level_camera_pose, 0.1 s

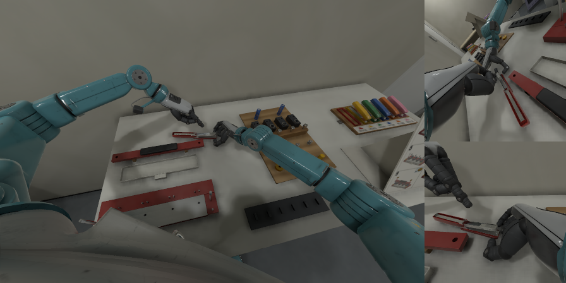R 4 489 387, -70 71 0, 0 0 100, 21, tips 16 22 106, 17 73 107, 6 43 74. L -103 415 391, 8 100 -1, -100 8 0, 0, tips 27 -82 90, 21 -110 123, 6 -44 74. Base. Camera 488, 0 80 60, 100 0 0
R501622347430571500500500600021t500500500i500500500m500500500 L474604348508600499400508500000t500500500i500500500m500500500 B500500500

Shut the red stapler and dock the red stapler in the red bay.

R501622347430571500500500600015t501504501i501495501 L473604348511599499401511509018t490552533i494513503
